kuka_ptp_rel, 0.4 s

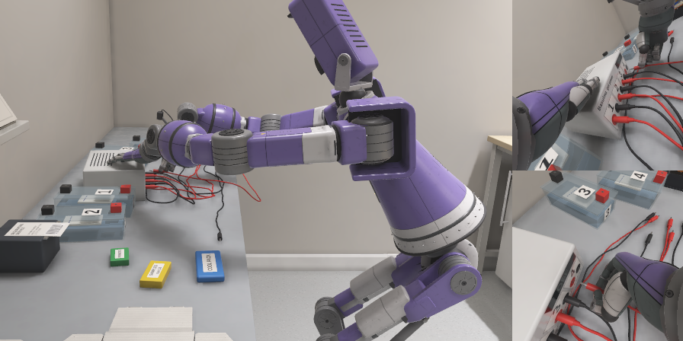R joints 98 33 -47 62 49 -84 102, 703 -261 26, 24 56 -79, 25 -83 -50, 0, tips 18 35 106, 19 56 108, 6 45 63, -10 44 56. L joints 116 12 -88 59 71 -37 17, 717 -62 55, 19 -15 -97, -77 59 -24, 33, tips 56 -104 75, 27 -146 93, 4 -157 95, -18 -148 93. Torso joints 314. Base. Camera 238 1361 518, 8 -96 -27, -99 -10 4

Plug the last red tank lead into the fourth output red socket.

R: GRIP(0.1)
R: SET_thumb({thumb_x -0.1, thumb_y -2.0, thumb_z 0.5})
R: SET_index({index_x -0.3, index_y 2.0, index_z 1.0})
L: GRIP(18.2)
L: SET_index({index_x -0.4, index_y 2.5, index_z 2.1})
L: SET_middle({middle_x 0.8, middle_y 0.0, middle_z 2.3})
L: SET_ring({ring_x 0.6, ring_y 1.4, ring_z 1.3})
